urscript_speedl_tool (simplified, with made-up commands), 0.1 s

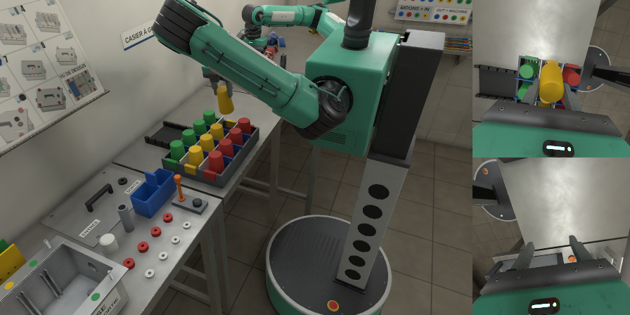R 52 559 1366, -1 100 -4, -90 1 43, 74. L -69 557 1115, 10 98 18, 90 -1 -43, 47. Base. Camera 1618, -2 61 79, 100 4 0

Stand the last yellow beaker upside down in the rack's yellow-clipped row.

right: speedl(in_tool([-0.016, -0.001, 0.003, 0.00, -0.09, 0.00]), a=5)
right: rq_move(84)
left: speedl(in_tool([0.006, 0.002, 0.066, -0.01, -0.54, 0.03]), a=5)
left: rq_move(168)
set_base([0.000, 0.000, 0.00])
